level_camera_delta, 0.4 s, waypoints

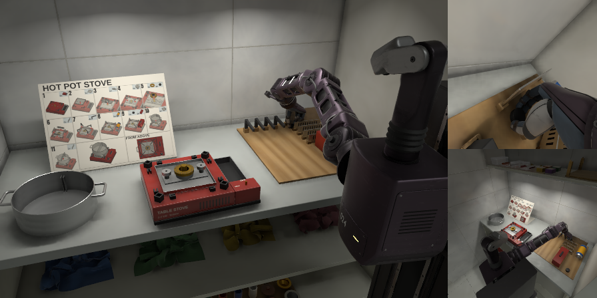R 287 621 1381, 0 100 0, 81 0 58, 20, tips 13 23 104, 20 56 105, 5 56 105, -8 34 51, -18 33 46. Base. Camera 643, 0 47 88, 100 -1 0

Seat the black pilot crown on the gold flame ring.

R500497500499500500486t500503499i500498499m501498499r500501497l500501497 B500500501
